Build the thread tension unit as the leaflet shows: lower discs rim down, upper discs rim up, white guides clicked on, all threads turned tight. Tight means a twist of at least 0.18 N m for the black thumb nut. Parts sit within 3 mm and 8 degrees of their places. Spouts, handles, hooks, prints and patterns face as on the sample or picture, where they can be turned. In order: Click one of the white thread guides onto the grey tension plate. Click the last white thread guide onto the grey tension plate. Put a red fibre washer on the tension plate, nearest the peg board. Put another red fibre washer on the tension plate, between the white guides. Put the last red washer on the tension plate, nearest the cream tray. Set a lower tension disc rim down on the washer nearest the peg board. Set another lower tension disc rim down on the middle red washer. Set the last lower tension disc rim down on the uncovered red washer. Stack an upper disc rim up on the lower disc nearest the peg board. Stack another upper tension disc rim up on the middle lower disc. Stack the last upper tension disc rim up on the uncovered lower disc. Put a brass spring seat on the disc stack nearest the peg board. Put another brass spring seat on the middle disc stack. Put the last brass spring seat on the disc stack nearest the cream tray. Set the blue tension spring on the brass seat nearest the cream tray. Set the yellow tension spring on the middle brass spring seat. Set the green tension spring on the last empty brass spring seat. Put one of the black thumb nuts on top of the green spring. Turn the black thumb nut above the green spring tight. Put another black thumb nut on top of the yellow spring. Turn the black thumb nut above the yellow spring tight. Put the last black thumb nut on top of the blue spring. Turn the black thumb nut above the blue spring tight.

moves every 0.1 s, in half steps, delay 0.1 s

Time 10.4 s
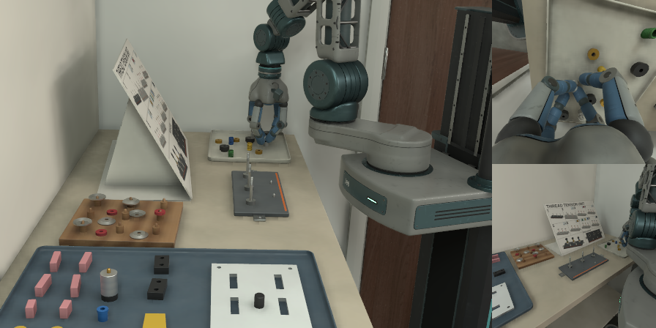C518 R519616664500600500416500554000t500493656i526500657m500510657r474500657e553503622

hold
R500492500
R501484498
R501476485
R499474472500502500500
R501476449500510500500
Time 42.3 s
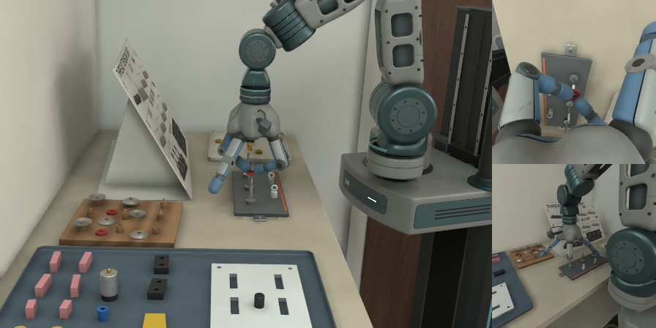C518 R509608558500600500417500556010t500485627i625500637m500514628r376500638e569504558

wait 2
R499502502
R501504503
R501506503
R500506500
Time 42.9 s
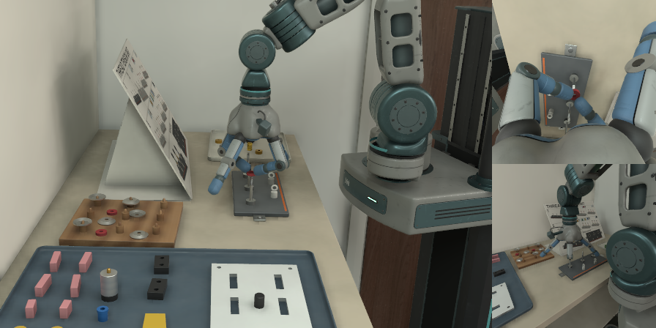C518 R509609558500600500417500556010t500485627i625500637m500514628r376500638e569504558

R500508500
R500508500
R500508500
R500510500
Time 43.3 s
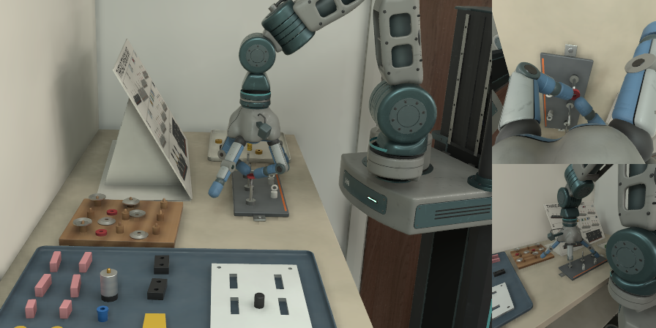C518 R509610558500600500417500556010t500485627i625500637m500514628r376500638e568504558

R500510500
R500510500
R500512500
R502512501
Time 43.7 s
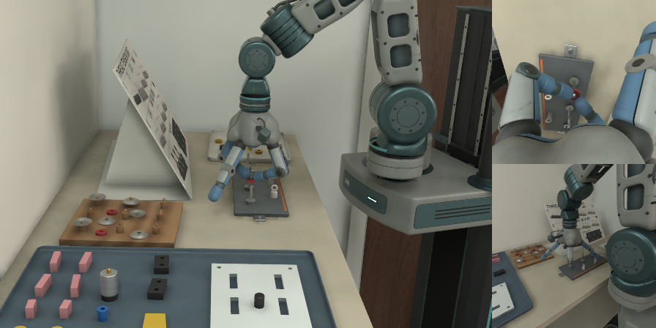C518 R509612558500600500417500556010t500485627i625500637m500514628r376500638e567504558

R500510500
R499508502
R499508502
R500510500
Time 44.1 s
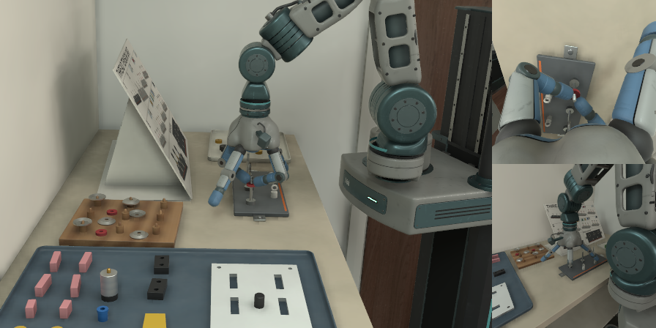C518 R509614558500600500417500556010t500485627i625500637m500514628r376500638e565504558

R500510500
R500510500
R500512500
R500512500
